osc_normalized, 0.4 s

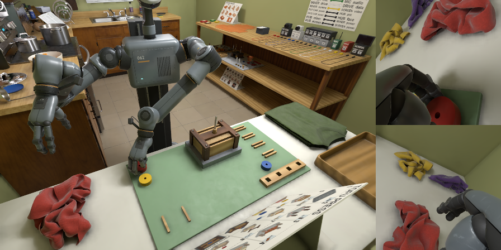R 558 -402 253, 0 0 -100, 94 -34 0, 96, tips 16 -12 122, 29 106 123, 6 107 124, -13 40 66. L 552 -173 26, 0 0 -100, -82 58 0, 48, tips 17 -13 124, 26 -77 125, 6 -78 124, -13 -41 59. Camera 1155 -154 672, -76 25 -60, 31 95 0

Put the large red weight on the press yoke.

[0.000, 0.000, 0.000, 0.000, 0.000, 0.000, -1.00, 0.000, 0.000, 0.000, 0.000, 0.000, 0.000, 0.000, 0.000, 0.000, 0.000, 0.000, 0.000, -0.003, 0.100, 0.271, 0.000, 0.000, 0.000, 0.30, 0.000, 0.000, 0.000, 0.000, 0.000, 0.000, 0.000, 0.000, 0.000, -0.001, -0.006, -0.005]
